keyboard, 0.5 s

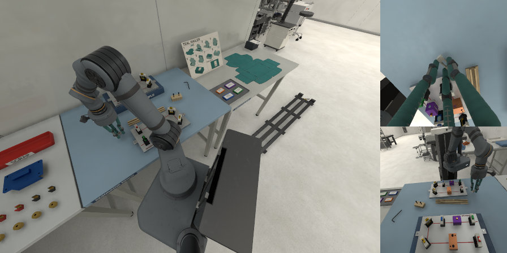R -406 614 391, -1 100 1, -85 -1 52, 25. Base. Camera 667, 0 81 58, 100 0 0

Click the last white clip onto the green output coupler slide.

> d98 r48 s21 q43 x8
